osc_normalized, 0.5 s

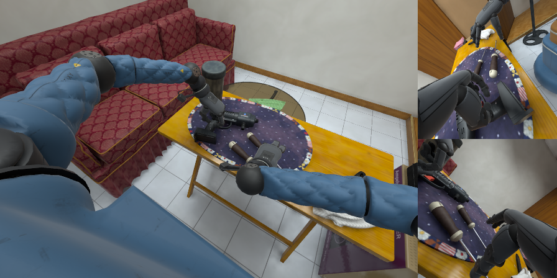R 510 62 815, 37 -13 -92, 93 3 37, 96, tips 17 -13 122, 29 106 123, 6 107 125, -18 107 121. L 566 320 809, -3 8 -100, -24 97 9, 3, tips 17 -32 108, 25 -61 109, 6 -44 75, -13 -40 66. Camera 129 44 1335, 53 35 -77, 55 -83 0

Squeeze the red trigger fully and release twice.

[0.000, 0.000, 0.000, 0.000, 0.000, 0.000, -1.00, 0.000, 0.000, 0.000, 0.000, 0.000, 0.000, 0.000, 0.000, 0.000, 0.000, 0.000, 0.000, 0.051, 0.009, 0.070, -0.001, 0.001, 0.007, 0.82, -0.001, 0.035, 0.000, 0.001, -0.033, 0.002, 0.000, 0.000, 0.000, 0.000, 0.000, 0.000]
